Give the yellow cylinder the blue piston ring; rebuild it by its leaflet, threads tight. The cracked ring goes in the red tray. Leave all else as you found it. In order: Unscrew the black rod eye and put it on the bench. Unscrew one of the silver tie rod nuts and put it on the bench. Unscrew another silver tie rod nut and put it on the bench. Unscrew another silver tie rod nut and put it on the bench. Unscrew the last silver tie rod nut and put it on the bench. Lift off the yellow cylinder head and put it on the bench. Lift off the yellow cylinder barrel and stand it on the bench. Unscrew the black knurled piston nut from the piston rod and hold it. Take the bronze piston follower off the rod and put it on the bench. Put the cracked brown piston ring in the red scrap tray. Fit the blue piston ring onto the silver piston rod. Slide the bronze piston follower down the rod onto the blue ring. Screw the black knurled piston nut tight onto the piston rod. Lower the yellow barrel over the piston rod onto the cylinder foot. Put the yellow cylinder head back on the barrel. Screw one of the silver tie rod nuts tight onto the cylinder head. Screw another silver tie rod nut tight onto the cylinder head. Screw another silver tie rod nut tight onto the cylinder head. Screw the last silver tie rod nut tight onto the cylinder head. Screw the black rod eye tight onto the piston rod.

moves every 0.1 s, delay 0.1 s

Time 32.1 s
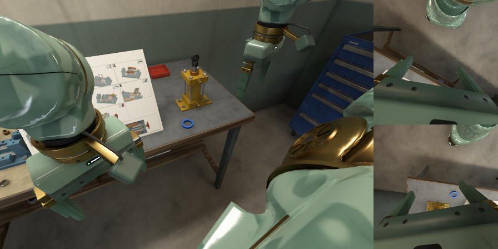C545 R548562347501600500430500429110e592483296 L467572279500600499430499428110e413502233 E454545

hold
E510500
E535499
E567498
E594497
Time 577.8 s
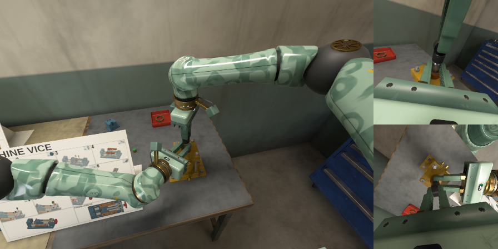C544 R501599338500600499452499412014e568531318 L501612338553519582584499446019e410565282 E487544

R499498502501555501500
R499498502501555501500e494480497 Le500501500
R499498502502555501500
R499498503502554501500
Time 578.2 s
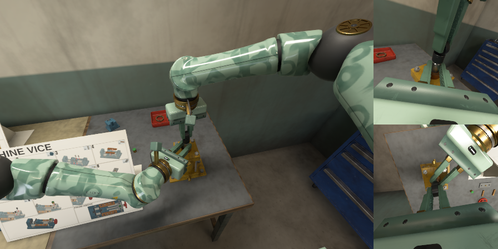C544 R501599338500600499403500477014e566524317 L501612338553519582584500446019e410565282 E487544

R499498503502555500500
R499498503502555500500
R499498503502554501500
R500498503502555501500
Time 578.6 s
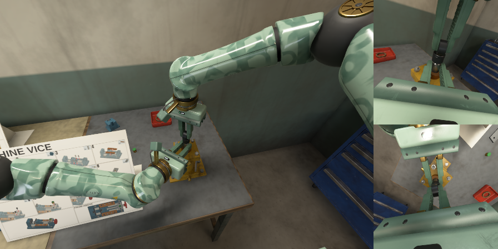C544 R501599338500600499423501564014e561515314 L501612338553519582584500446019e410565282 E487544

R500498503503555500500
R500498503503543500500
R500498503502521500500
hold
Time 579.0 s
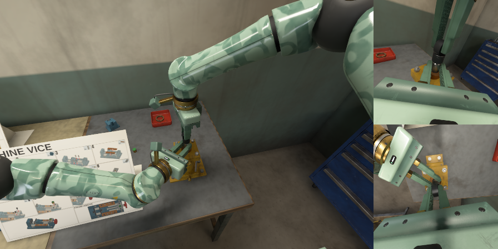C544 R501599338500600499470501595014e558510313 L501612338553519582584500446019e410565282 E487544

hold
R500498503503501500528
hold
hold
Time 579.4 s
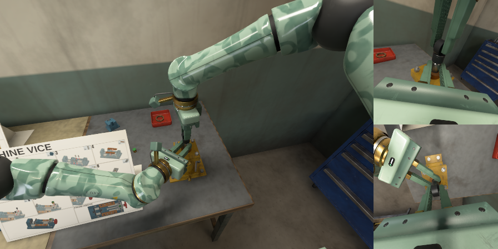C544 R501598338500600500471500596035e558509312 L501612338553519582584500446019e410565282 E487544

hold
R500499499500496500500
R500500499500476500500e506505502
R500500499500454500500
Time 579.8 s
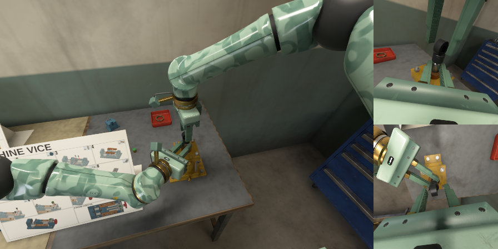C544 R501598339500600501464499593042e558509312 L501612338553519582584500446019e410565282 E487544

R501500498500444500500
R501500498500442500500
R500499499500442499500
R500499499500443499500
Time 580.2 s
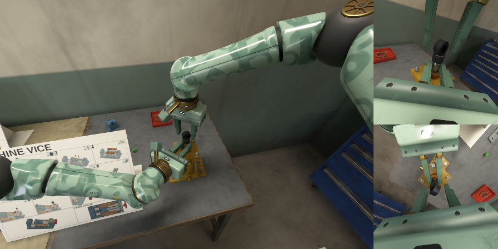C544 R501599338499600501406499534042e563516315 L501612338553519582584500446019e410565281 E487544

R500500499499443500500
R500500499499442500500
R500500499500443500500
R500500498500443500500
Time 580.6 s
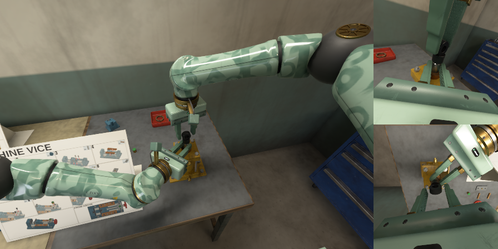C544 R501599338499600500415499448042e567525317 L501612338553519582584500446019e410565281 E487544

R500500498500442499500
R501500499500442499500
R500500499500442500500e501512501
R500500499500445500466
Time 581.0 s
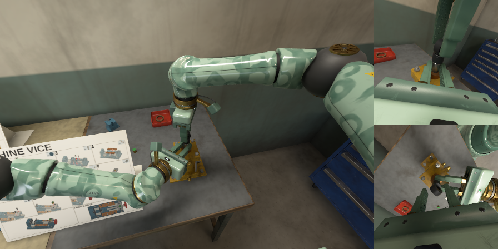C544 R501599338500600499499499400042e568534317 L501612338553519582584500446019e410565281 E487544

R500499499500467500500
R500499499500489500500
hold
R500499501501505500500
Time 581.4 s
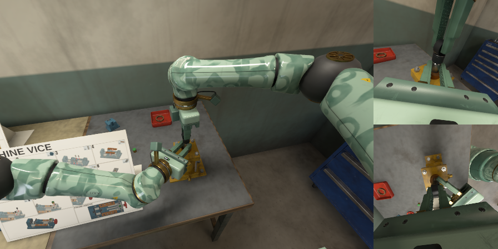C544 R501599338500600499529499404014e568536318 L501612338553519583584500446019e410565282 E487544

R500499501501526500500
R500499501501548500500
R500499501501557500500
R500499501501559500500
